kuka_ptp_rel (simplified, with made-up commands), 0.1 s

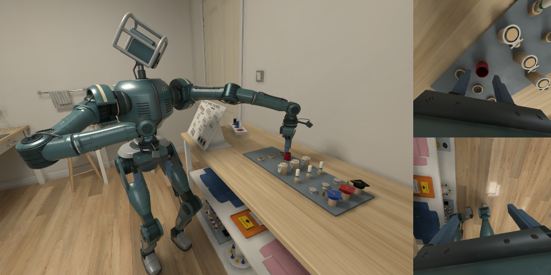R joints 70 48 -75 121 -101 97 -110, 379 -173 108, 0 0 -100, 0 -100 0, 110. L joints 94 9 123 41 -119 -72 -28, 575 483 78, 1 0 -100, 27 -96 0, 49. Torso joints 359. Base. Camera 953 -422 484, -70 63 -34, 68 73 -5

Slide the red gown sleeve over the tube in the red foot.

R: PTP_REL {A1 0.02, A2 -0.08, A3 -0.01, A4 -0.06, A5 0.01, A6 0.04, A7 0.01}
L: PTP_REL {A1 -1.40, A2 0.62, A3 0.09, A4 -1.51, A5 0.49, A6 0.34, A7 0.50}
